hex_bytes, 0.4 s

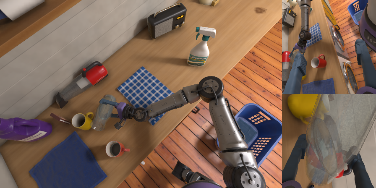R -264 777 229, -94 22 24, -6 -84 54, 82. L -106 519 -217, 47 60 64, 61 31 -73, 100. Camera 897, -9 93 36, 100 10 0

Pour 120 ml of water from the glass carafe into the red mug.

6EF9B7C2482C7857EA666800800800800800800000
